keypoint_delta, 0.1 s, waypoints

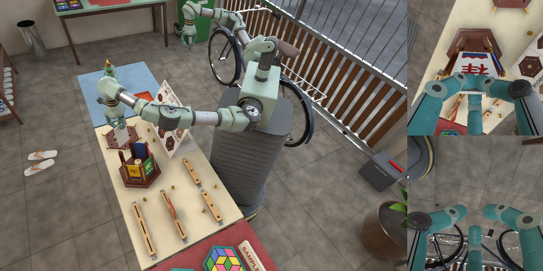R -40 865 1546, 0 100 0, -18 0 98, 24, tips 0 -20 147, 17 10 147, -17 10 147. L -347 889 803, 0 100 0, 2 0 100, 0, tips 0 7 145, 5 -1 145, -9 -5 146. Base. Camera 1241, 5 76 65, 100 -7 0

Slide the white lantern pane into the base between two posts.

R500500501500501495499501504t500500500i500500500m500500500 L500501500501500529499501473t500478486i471515475m530517475 B500500500
